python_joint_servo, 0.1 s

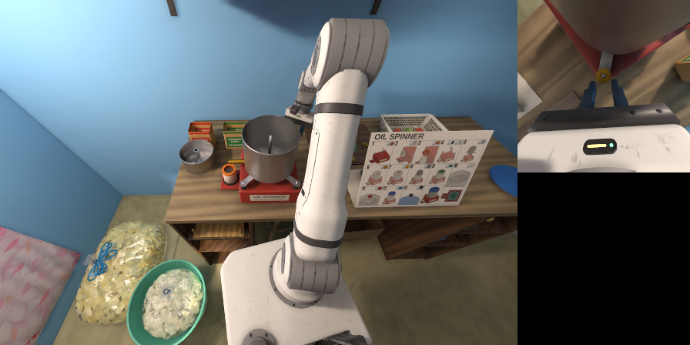R joints 21 31 97 7 68 18, 530 -152 146, -22 20 -96, 67 74 0, 28. Torso joints 505. Base. Camera -3 131 689, 59 -14 -80, -24 -97 0
arm.servo_j([0.362, 0.542, 1.694, 0.121, 1.187, 0.316])
arm.gripper.move(0.028)
torso.move(0.505)
base.move(0.000, 0.000, 0.000)

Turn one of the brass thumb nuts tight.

arm.servo_j([0.339, 0.510, 1.750, 0.126, 1.159, 0.333])
